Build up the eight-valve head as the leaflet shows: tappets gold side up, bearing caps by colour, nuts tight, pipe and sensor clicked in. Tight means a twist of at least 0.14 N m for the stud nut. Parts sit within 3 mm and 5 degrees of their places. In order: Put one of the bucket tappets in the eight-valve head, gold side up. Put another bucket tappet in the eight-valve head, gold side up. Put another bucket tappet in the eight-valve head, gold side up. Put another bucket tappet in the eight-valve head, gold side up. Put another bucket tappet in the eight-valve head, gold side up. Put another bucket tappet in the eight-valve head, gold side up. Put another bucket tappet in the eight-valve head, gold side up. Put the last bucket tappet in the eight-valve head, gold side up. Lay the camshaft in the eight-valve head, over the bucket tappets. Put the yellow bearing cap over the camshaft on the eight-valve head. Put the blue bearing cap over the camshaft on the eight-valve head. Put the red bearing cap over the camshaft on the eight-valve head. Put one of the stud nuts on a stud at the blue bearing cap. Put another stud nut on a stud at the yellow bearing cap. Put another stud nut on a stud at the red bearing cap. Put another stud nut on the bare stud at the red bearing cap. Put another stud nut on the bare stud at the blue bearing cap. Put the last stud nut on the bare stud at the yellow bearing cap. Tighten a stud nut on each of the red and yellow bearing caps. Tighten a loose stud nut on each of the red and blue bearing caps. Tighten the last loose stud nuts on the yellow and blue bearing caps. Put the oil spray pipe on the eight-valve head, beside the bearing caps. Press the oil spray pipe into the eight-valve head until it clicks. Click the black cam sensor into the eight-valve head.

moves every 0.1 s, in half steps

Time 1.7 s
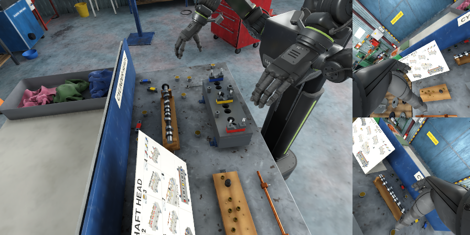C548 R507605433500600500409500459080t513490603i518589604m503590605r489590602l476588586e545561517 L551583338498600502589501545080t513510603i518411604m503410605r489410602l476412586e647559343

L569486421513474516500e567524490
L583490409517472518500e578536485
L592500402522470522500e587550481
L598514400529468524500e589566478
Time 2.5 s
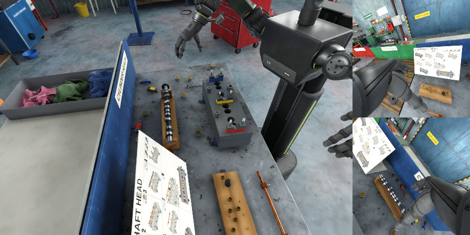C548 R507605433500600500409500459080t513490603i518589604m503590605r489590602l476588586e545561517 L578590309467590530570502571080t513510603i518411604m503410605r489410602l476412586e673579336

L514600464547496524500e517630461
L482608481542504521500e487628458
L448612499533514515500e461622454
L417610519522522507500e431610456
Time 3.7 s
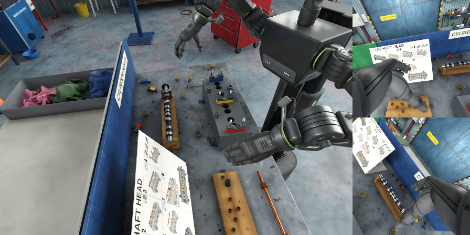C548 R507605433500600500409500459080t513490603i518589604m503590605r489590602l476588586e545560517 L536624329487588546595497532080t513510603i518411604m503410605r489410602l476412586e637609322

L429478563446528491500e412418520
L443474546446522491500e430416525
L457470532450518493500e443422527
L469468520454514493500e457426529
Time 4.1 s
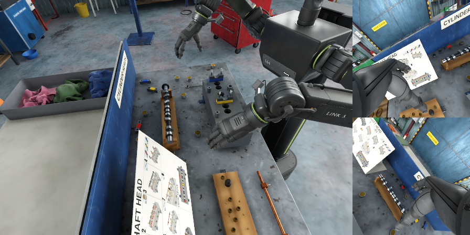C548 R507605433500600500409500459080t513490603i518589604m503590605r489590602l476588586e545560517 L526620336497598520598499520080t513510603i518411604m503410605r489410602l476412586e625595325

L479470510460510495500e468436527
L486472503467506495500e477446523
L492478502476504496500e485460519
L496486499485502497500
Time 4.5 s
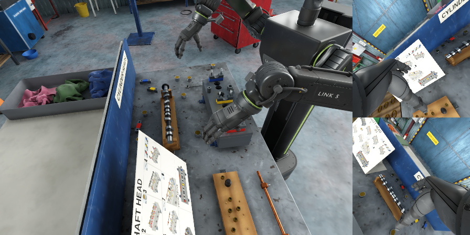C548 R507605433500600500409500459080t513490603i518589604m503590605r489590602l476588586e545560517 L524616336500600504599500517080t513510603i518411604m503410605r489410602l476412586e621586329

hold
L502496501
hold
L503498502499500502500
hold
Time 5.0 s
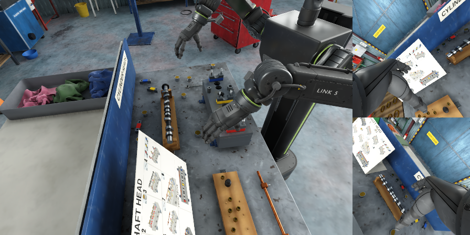C548 R507605433500600500409500459080t513490603i518589604m503590605r489590602l476588586e545560517 L524616335500600500599500516080t513510603i518411604m503410605r489410602l476412586e620585330

hold
hold
Li501500500r500511501l500503502
Lm501500500r500539494l501520506
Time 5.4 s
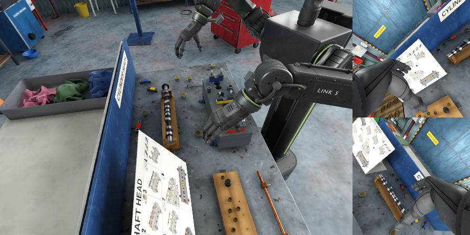C548 R507605433500600500409500459080t513490603i518589604m503590605r489590602l476588586e545560517 L524616335500600500599500516080t513510603i518411604m503410605r489417603l476414587e620585330

Li502500500m502500500r501551474l505547495
Lr502540458l506551471
Lr502518461l504532461
Lr500504479l501509473
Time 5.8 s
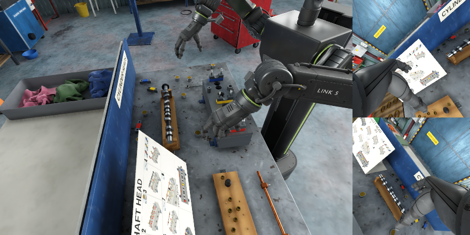C548 R507605433500600500409500459080t513490603i518589604m503590605r489590602l476588586e545560517 L524616335500600500599500516080t513510603i520411604m505410605r491466560l482469558e620585330

Lr501501493l500499487
Lr500500498l500499496
Ll500499497
Ri501500500r500489501l500497502 Lr500500499
Rm501500500r500467495l501480506
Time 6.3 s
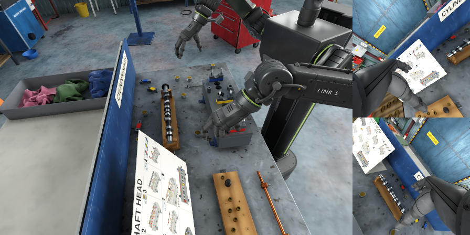C548 R507605433500600500409500459080t513490603i518589604m503590605r489587603l476587586e545560517 L524616335500600500599500516080t513511603i520411604m505410605r491466556l482467551e620585330

Ri502500500m502500500r501449473l505453495
Rr502457459l506449471
Rr502479460l504468461
Rr501495481l501492470
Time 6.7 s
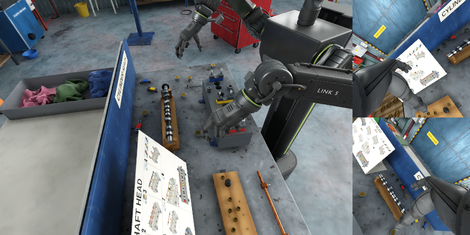C548 R507605433500600500409500459080t513490603i520589604m505590605r491534564l482532564e545560517 L524616335500600500599500516080t513511603i520411604m505410605r492466556l482467550e620585330

Rl500500489
Rr500500498
Rr500501497l500500498 B504498494
Rr500500498 B513493481
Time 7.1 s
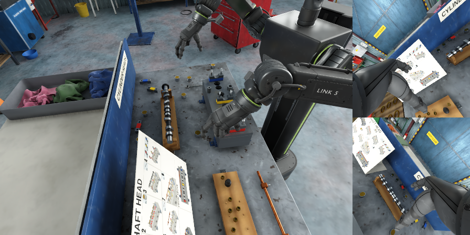C548 R507605434500600500409500459080t513489603i520589604m505590605r492534557l482532552e545560518 L523616336500600500599500516080t513511603i520411604m505410605r492466556l482467550e619585330

Rr500500499 B524487464
L488502507 B533481450
B540477440
B543475435
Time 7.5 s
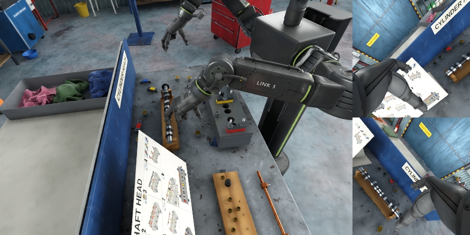C548 R489605454500600500404500473080t513489603i520589604m505590605r492534556l482532550e539561532 L491616355500600500600500502080t513511603i520411604m505410605r492466556l482467550e586585336

B542476435
B538478440
B532482451
B523487465
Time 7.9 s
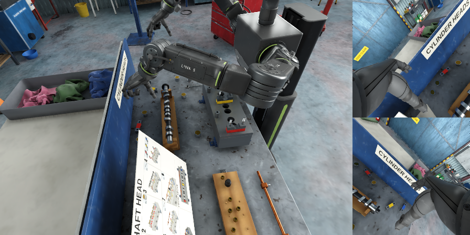C548 R472605483500600500400500490080t513489603i520589604m505590605r492534556l482532550e536560551 L456616386500600500599500484080t513511603i520411604m505410605r492466556l482467550e547585348

B512493482
hold
hold
hold
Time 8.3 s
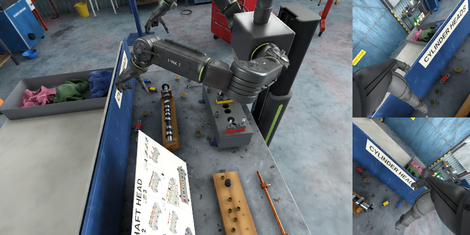C548 R470605489500600500400500494080t513489603i520589604m505590605r492534556l482532550e536560554 L452615391500600500598500481080t513511603i520411604m505410605r492466556l482467550e540585352

hold
hold
hold
hold
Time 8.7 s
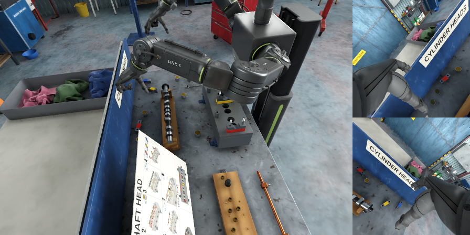C548 R469605488500600500400500494080t513489603i520589604m505590605r492534556l482532550e535560554 L451616391500600500598500481080t513511603i520411604m505410605r492466556l482467550e540585352

hold
hold
hold
hold
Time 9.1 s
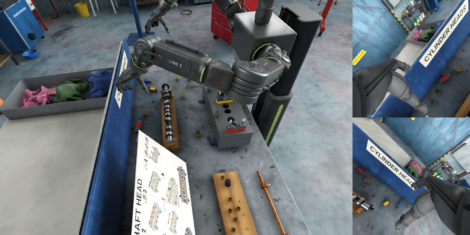C548 R470605488500600500400500494080t513489603i520589604m505590605r492534556l482532550e536560554 L451616391500600500598500481080t513511603i520411604m505410605r492466556l482467550e540585352

hold
hold
R496516488500498500500t500503501i500494501m500497500 L500520500500490500500t500497501i500506501m500503500
R487538472500496500500t500509501i500488501m500491500 L493546500500476500500t500491501i500512501m500509500
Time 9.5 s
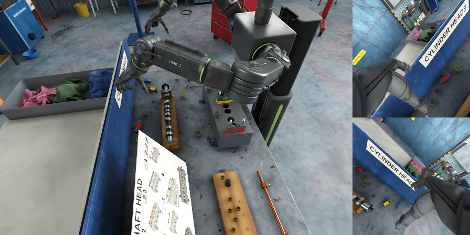C548 R470606488500600500400500493080t513490603i520587605m505589605r492534556l482532550e535561553 L451616391500600500598500482080t513510603i520413605m505411605r492466556l482467550e540585352

R473570451500492500500t500512501i500486501m500488500 L484586499500458500500t500488501i500514501m500512500
R461596433500490500500t500512500i500489500m500488500 L477616499500444500500t500488500i500512500m500512500
R455616420500488500500t500511500i500490500m500488500e427528429 L472638498500434500500t500489500i500510500m500512500e459524525
R452626413499486502500t500506500i500496500m500490500e422536419 L471650500499428502500t500494500i500504500m500510500e446528538
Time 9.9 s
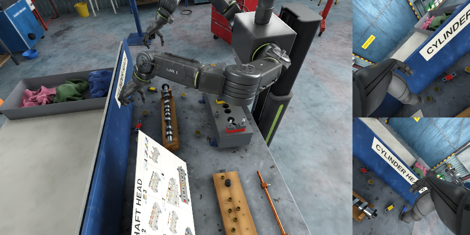C548 R464619478501600501401501489056t513504604i520571606m505574605r492534556l482532550e526563546 L448633391501600500600499509055t513496604i520429606m505426605r492466556l482467550e536588354

R452630410499486502500t500507500i500496500m500495500e421546413 L471656500499426502500t500493500i500504500m500505500e436538549
R452630410499486502500t500505500r500500499e421558409 L471656500499424502500t500495500e428550560
R453632408499486502500t501521497i499490499m500492498r500500498l501501498e425570407 L469656499501424503500t501479497i499510499m500508498r500500498l501500498e424562570
R451632407499486502500t500501500i500499500m500499500r500500499l501500500e430580403 L469654499499426502500t500499500i500501500m500501500r500500499l501500500e423574579
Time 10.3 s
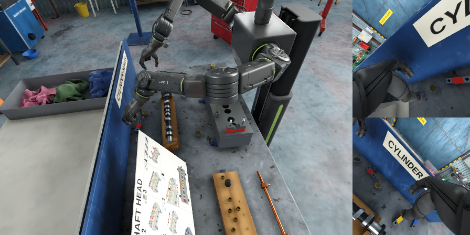C548 R456640464501600501402501481039t513514604i520566605m505567605r492534555l482533550e514571531 L442658390501600500587499549039t513486604i520435605m505433605r492466555l482467550e525595362

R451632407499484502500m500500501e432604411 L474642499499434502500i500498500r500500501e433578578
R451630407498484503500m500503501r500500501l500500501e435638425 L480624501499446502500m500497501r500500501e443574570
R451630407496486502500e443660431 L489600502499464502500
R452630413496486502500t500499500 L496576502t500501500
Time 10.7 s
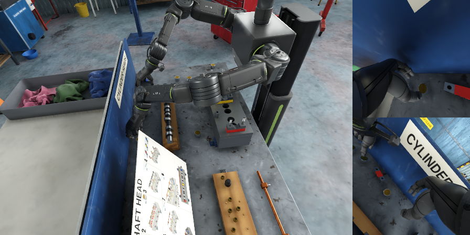C548 R447661449501600501404501473043t513512605i520567606m505567605r492534555l482533550e503590518 L438680390501600500567500574043t513488605i520433605m505432605r492466556l482467550e516606373

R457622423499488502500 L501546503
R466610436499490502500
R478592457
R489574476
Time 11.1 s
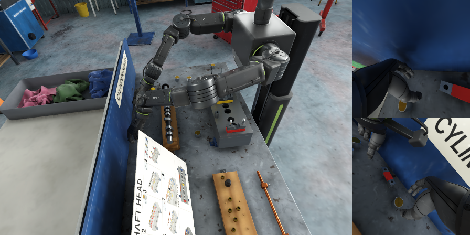C548 R441679437501600500406501467043t513511604i520567606m505568605r492534556l482533550e501609506 L438686390500600500565500576043t513489604i520433605m505432605r492466556l482467550e515610375

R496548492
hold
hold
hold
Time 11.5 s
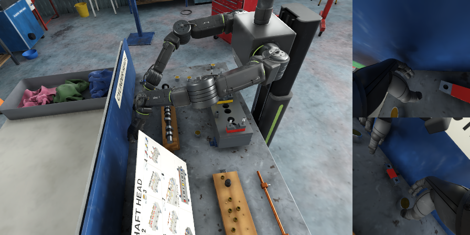C548 R440686436501600500406501467043t513511604i520567606m505568605r492534556l482533550e501614503 L438686390500600500565500576043t513489604i520433605m505432605r492466556l482467550e515610375

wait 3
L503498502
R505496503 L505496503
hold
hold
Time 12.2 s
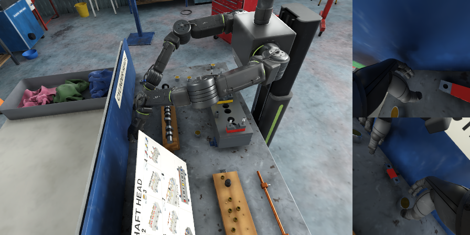C548 R440686436500600500406500467043t513511604i520567606m505568605r492534556l482533550e501613504 L438685390500600500565500576043t513489604i520433605m505432605r492466556l482467550e515610375

hold
hold
R503508502 L513494494500508500500
R505518503 L529488486500520500500
R505524503500498500500 L554480473500536500500
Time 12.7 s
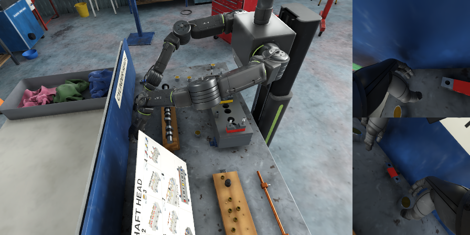C548 R440687436500600500406500467043t513511604i520567606m505568605r492534556l482533550e501614503 L441685389500600500570500572043t513489604i520433605m505432605r492466556l482467550e516609372

R506526502t500503500i500497500m500497500 L572474464500550500500
R506520502t500505500i500495500m500495500 L584470460500558500500
Rt500505500i500495500m500495500 L586472461500560500500e594490395
R503506502t500505500i500494500m500495500 L576486469500552500500e589512410
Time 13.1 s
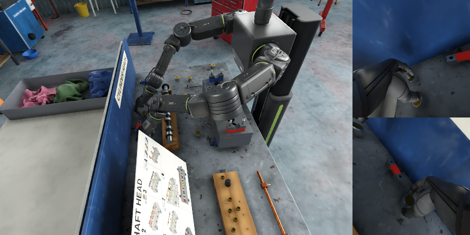C548 R441690436500600500406500466034t513516605i520562606m505563605r492534556l482533550e501617503 L453680382500600499588500547043t513489604i520433605m505432605r492466556l482467550e529604356

R502504504499500502500t500504500i500494500m500495500 L559504477500542500500e569518436
Rt500504500i500494500m500495500 L536524486501526498500
Rt500504500i500494500m500495500 L519534493
Rt500499500i500499500m500495500 L508528498
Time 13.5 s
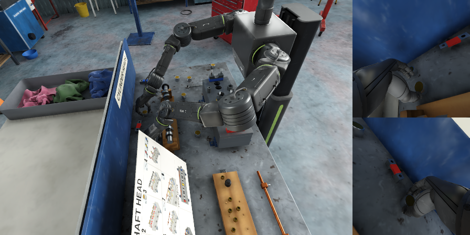C548 R441691436500600500406500466026t513518605i520557606m505557606r492534556l482533550e501617503 L459684380500600500594500534043t513489604i520433605m505432605r492466556l482467550e537607348

Rt500503499i500497499m500498499
Rt501512497i499494498m500496498r500500498l500500498
Rt501519495i499491497m500494497
Rt501515496i499493498m500495498r500500497l501500498
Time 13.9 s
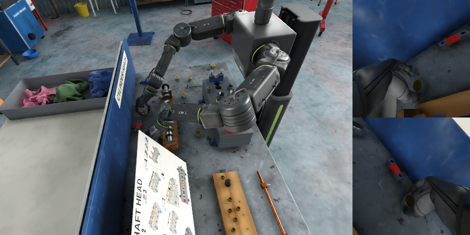C548 R441691436500600500406500466024t513520604i520556605m505557605r492534554l482533549e501617503 L459685380500600500594500534043t513489604i520433605m505432605r492466556l482467550e537608348

Rt501514497i499493498m500494498l501500498
Rr500500498 L501504503
Rr500500498l500500498 L501512503
L502522501499500502500
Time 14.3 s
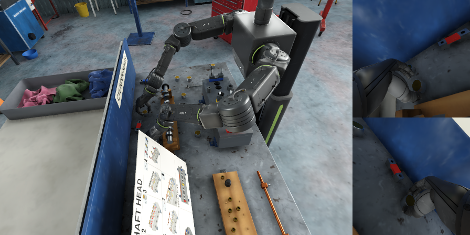C548 R441691436500600500406500466024t512520604i520556605m505557605r492533551l482533546e501617503 L459687380500600500594500534043t513489604i520433605m505432605r492466556l482467550e537609348

Rr500500498l500500498 L502526501
L502524501t500495500i500505500m500505500
Rr500500498l500501498
L502508501t500495500i500505500m500505500
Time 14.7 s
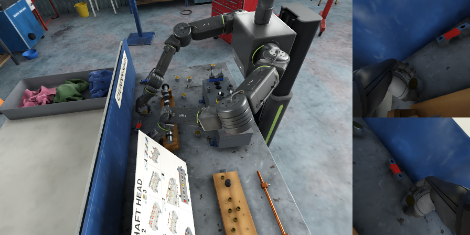C548 R441691436500600500406500466024t512520604i520556605m505557605r492533549l482533544e501617503 L459690380500600500594500534035t513485605i520437605m505437605r492466556l482467550e536611349

Lt500496500i500505500m500505500
Rt502514497r500501499l500501499 L502502504t500496500i500505500m500505500
L502500504t500496500i500505500m500505500
Lt500496500i500505500m500505500
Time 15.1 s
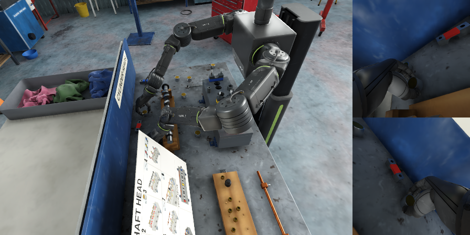C548 R441691436500600500406500466024t513520604i520556605m505557605r492534548l482535543e501617503 L459691380500600500594500534026t513481605i520442606m505442605r492466556l482467550e536611349

Lt500501500i500501500m500505500
Ri499492498r500501499 Lt500493499i500503499m500503499r500500499l500500499
Lt501485496i499506498m500505497r500500498l500500498
R502494501 L502494501t502478493i499509497m500507496r500500497
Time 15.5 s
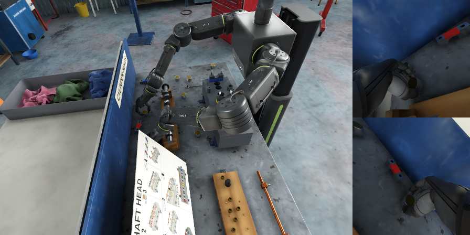C548 R441691436500600500406500466024t513520604i520556605m505557605r492535547l482535543e501617503 L459691380500600500594500534024t513480604i520443605m505443605r492466554l482467549e536611349

R502480501 L502474501t502480494l501500498
R503460502r499501499 L504444501i499511497m500510497r500500498l501500498
R503430502 L515402503r500500498e526456483
R503404502 L531372504r500500498l500500498e540442476
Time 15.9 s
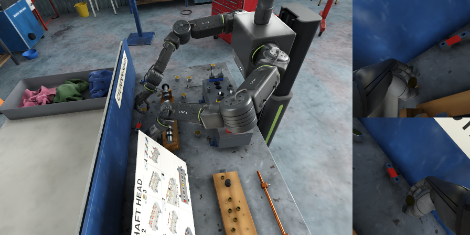C548 R441684436500600500406500466024t513520604i520556605m505557605r491536547l482535543e501614505 L460681380500600500594501534023t513479604i520444605m506443605r492466552l483467547e538608347

R503390502t502516496i498491498m500493498 L560362507
R503386502t502518495m500492497 L587370507r500500498l500500498
R503402502t502520494i498489497 L592398506
R504424501 L578426506r500500498l500500498
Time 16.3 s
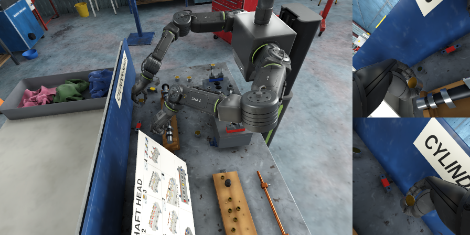C548 R441667436500600500406499466023t513520604i520556606m506557605r491536547l482535543e501605508 L472662381499600500594501534023t513480604i520444605m506443605r492467550l482467545e550601341

R503454502 L552458506
Rm499491497
hold
L505496503t502481494r500499499l500499499
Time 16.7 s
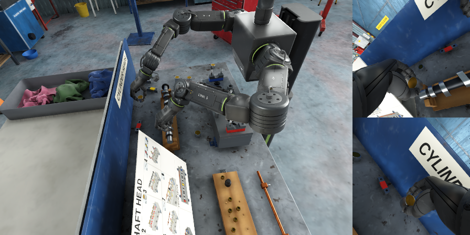C548 R441663436500600500406500466023t513520604i520556606m505556605r491536547l482535543e501602508 L476659381500600500594500534023t513480604i520444605m506443605r492467548l482467544e554600339

hold
hold
B499502499
Lr499499499l500499500 B495509495
B490519489
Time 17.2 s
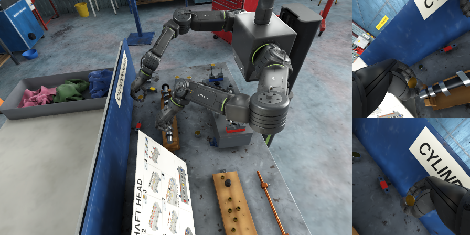C548 R441663436500600500406500466023t513520604i520556606m505556605r491536547l482535543e502602508 L476658381500600500594500533023t513480604i520444605m506443605r492466548l482466543e555600337

R504496498502500501500 B485529483
R506496494 B481538478
B478545474
B475551471
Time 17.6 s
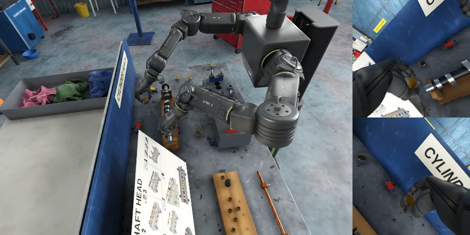C548 R449663431500600500404500473023t513520604i520556606m505556605r491536547l482535543e514602498 L481658373500600500596500527023t513480604i520444605m506443605r491465547l482465543e556600325

B473555468
B471558466
B471559466
B472558467
